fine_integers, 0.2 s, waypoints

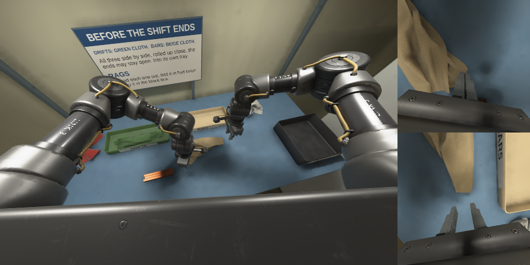R 479 -184 73, 0 0 -100, 98 19 0, 30. L 361 45 13, -1 0 -100, -97 24 1, 1. Base. Head -3 57. Camera 119 -4 670, 54 -3 -84, -5 -100 0
47854,-18420,7300,19934,24237,28,3037,36091,4489,1320,19322,-24645,-135,146,0,0,0,-508,10013

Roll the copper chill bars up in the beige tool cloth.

47885,-18407,7287,19935,24239,22,3037,36013,4487,1357,19299,-24651,-166,0,10,0,3,-516,10013
